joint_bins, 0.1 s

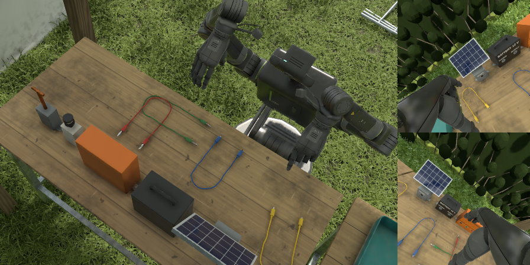R joints 167 22 -84 50 -82 115 -149, 466 -191 453, 0 0 -100, 100 0 0, 96, tips 15 -12 123, 21 106 124, 4 106 125, -13 107 122, -28 104 102. L joints 159 31 -85 74 99 -106 44, 503 173 359, 0 0 -100, -100 0 0, 72, tips 15 12 123, 15 -105 124, 6 -43 75, -10 -40 66, -21 -40 59. Torso joints 109. Base. Camera 1236 211 1527, -45 -25 -86, -57 82 6

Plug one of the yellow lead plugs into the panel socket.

128 128 128 128 128 128 128 255 128 128 128 128 128 128 128 128 128 128 128 128 128 128 128 125 132 129 131 129 131 126 182 128 125 129 128 131 128 128 128 128 128 128 128 128 128 128 128 128 128 128
